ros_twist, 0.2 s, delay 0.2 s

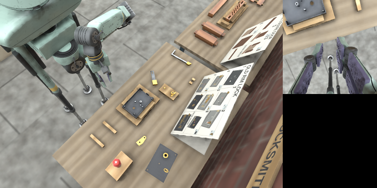R 459 20 183, 24 -5 -97, -32 -95 -3, 26. Base. Camera 847 -228 930, -26 36 -90, 78 63 3

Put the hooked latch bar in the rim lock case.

twist: {linear: {x: 0.104, y: 0.271, z: -0.022}, angular: {x: 0.14, y: 0.02, z: 0.25}}
gripper: {position: 0.026}
cmd_vel: {linear: {x: 0.000, y: 0.000}, angular: {z: 0.00}}
